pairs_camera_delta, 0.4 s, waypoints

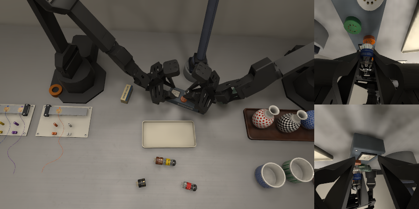R 63 -49 795, 68 29 67, -5 -90 44, 43. L 106 -39 762, -67 3 75, -43 80 -41, 21. Camera 734, 5 -44 -90

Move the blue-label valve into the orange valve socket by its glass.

R: position x=+0 y=-1 z=+0 rotation rx=+0.1 ry=-0.1 rz=-0.2 | L: position x=-4 y=+3 z=+4 rotation rx=+0.0 ry=+0.1 rz=-0.1 grip=-10
